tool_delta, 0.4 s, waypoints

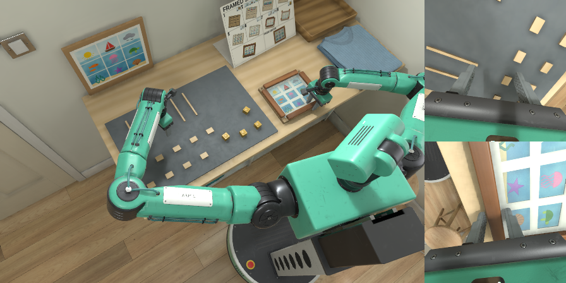R 505 1157 737, 0 100 0, -49 0 87, 33. L -171 1060 554, 1 100 0, 69 -1 -72, 70. Base. Camera 1188, 3 91 42, 100 -3 0

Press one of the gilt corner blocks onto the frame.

R501499498500500500499 L500501499 B500500500
